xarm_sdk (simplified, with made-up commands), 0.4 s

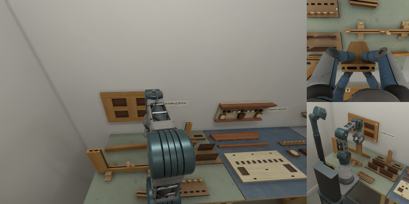R 458 138 295, 0 -1 -100, 71 71 0, 28, tips 0 -23 156, 24 0 156, 0 23 156, -24 0 157. Base. Camera 30 158 784, 85 -5 -52, -5 -100 0
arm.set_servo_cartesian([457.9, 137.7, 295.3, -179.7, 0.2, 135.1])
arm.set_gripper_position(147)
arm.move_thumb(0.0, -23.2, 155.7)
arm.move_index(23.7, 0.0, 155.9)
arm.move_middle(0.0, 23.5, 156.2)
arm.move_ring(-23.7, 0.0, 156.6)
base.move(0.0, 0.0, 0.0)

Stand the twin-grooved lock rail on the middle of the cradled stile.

arm.set_servo_cartesian([421.5, 232.7, 300.3, -179.8, 0.0, 135.3])
arm.set_gripper_position(70)
arm.move_thumb(0.0, 12.6, 130.7)
arm.move_index(-25.2, 0.0, 112.9)
arm.move_middle(0.0, -27.3, 110.8)
arm.move_ring(28.1, 0.0, 110.1)
